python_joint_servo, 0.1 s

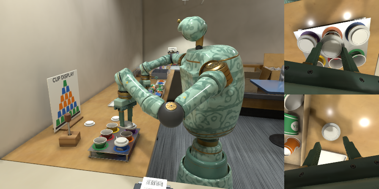R joints 54 90 -56 129 111 -96 54, 352 -399 85, 1 0 -100, -25 97 -1, 55. L joints 73 39 -57 107 129 -141 77, 485 200 130, 0 0 -100, 61 79 0, 47. Torso joints 272. Base. Camera 459 1087 518, -5 -96 -28, -100 6 -1
right.servo_j([0.942, 1.579, -0.977, 2.245, 1.936, -1.670, 0.938])
right.gripper.move(0.055)
left.servo_j([1.278, 0.687, -0.992, 1.873, 2.248, -2.468, 1.335])
left.gripper.move(0.047)
torso.move(0.272)
base.move(0.000, 0.000, 0.000)

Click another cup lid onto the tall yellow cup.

right.servo_j([0.901, 1.562, -1.011, 2.225, 1.853, -1.601, 0.912])
left.servo_j([1.230, 0.683, -0.975, 1.871, 2.195, -2.453, 1.306])
left.gripper.move(0.043)
